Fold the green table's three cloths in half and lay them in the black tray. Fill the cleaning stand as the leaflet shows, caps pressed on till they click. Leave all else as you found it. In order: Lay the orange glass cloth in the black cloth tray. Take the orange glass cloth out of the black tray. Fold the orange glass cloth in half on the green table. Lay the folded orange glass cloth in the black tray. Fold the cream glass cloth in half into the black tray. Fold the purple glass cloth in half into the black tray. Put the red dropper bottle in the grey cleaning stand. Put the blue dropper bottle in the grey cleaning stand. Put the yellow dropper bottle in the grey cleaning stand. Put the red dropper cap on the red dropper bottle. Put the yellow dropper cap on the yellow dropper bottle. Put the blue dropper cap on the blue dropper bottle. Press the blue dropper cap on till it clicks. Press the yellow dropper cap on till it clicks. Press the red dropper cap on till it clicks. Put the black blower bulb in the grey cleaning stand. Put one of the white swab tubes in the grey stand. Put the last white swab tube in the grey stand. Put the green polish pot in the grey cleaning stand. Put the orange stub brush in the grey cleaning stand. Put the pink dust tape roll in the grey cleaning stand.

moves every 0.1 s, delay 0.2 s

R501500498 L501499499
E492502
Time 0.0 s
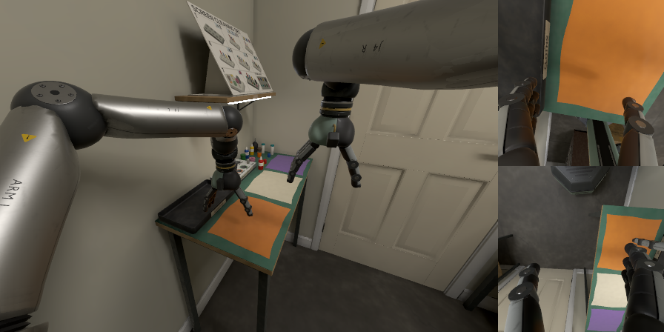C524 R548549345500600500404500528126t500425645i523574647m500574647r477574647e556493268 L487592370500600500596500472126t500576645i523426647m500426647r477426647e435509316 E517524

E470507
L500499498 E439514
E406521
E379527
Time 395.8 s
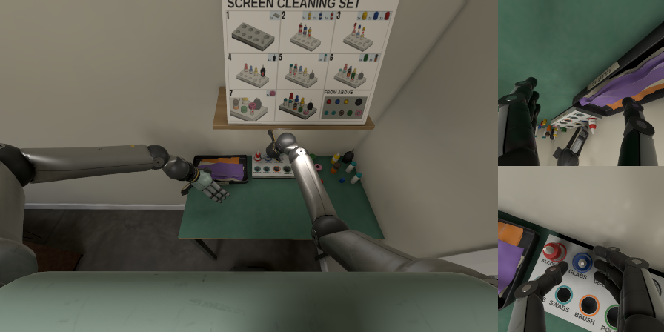C554 R530675395481587545590497543039t500471645i523528647m500528647r477527647e561623281 L467671348539589524447500585126t500575645i523426647m500426647r477426647e385566295 E500554

hold
R501498498
R503492491501502501500
R506485484502505502500
R512484480502507503500
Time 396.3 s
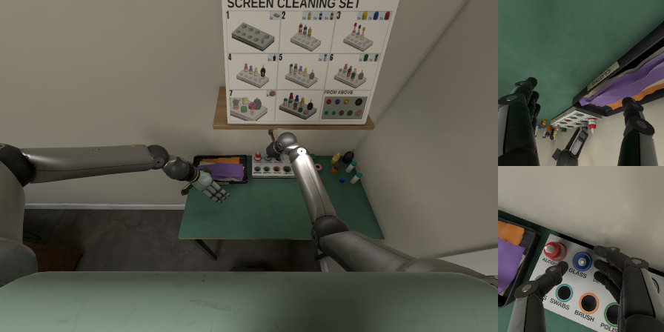C554 R530674395481587545590497543039t500471645i523528647m500528647r477527647e561623280 L467671348539589524447500585126t500575645i523426647m500426647r477426647e385566295 E500554

R518486481502509503500
R526491486502510502500
R533495492501511501500e514504489
R541497496501511500500
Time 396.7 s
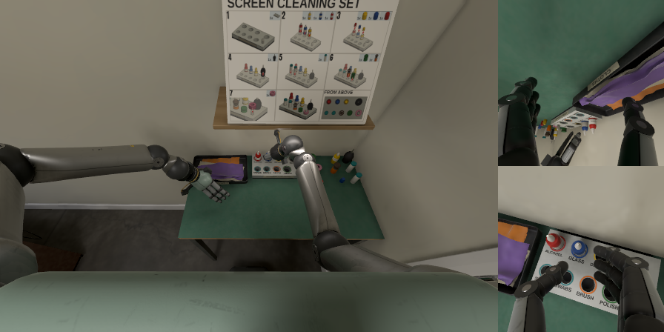C554 R535668388483585550594500533039t500471645i523528647m500528647r477527647e561629270 L467671348539589524447500585126t500575645i523426647m500426647r477426647e385566295 E500554

R544498498501510500500
R545499500501511500500
R542498500501511500500
R541498500500511500500
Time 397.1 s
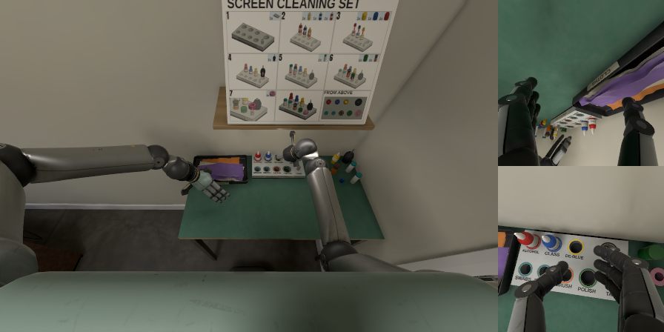C554 R552667386490584553598500517039t500471645i523528647m500528647r477527647e567631265 L467671348539589524447500585126t500575645i523426647m500426647r477426647e385566295 E500554

R540499501500510500500
R539499502500510500500
R539499502500511499500
R540499502500511499500e517496506
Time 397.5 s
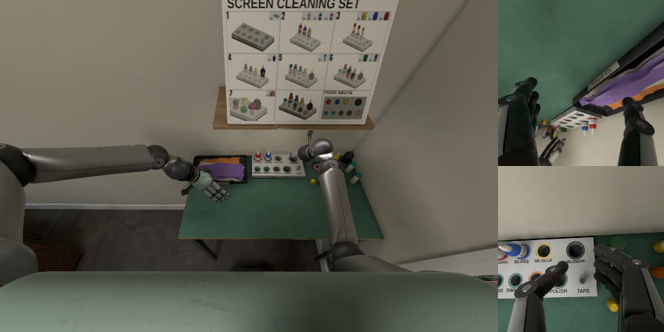C554 R570667387499584555600501501039t500471645i523528647m500528647r477527647e571631265 L467671348539589524447500585126t500575645i523426647m500426647r477426647e385566295 E500554

R540499502500510500500e516495507
R540498504500509500500
R540498505500508500500
R542499505499507500500
